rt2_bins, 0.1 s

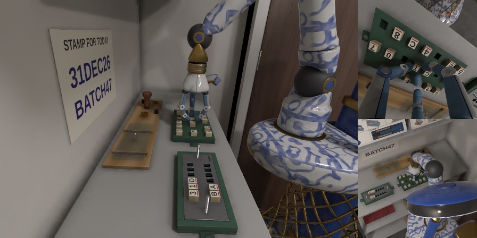R 428 -19 44, 1 0 -100, -1 100 0, 23, tips 0 -20 146, 17 10 146, -16 10 146. Base. Camera 492 611 307, -3 -91 -40, -100 0 5

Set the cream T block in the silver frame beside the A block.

0 128 128 126 128 128 128 213 128 128 128 128 128 128 128 128 128 128 128 128
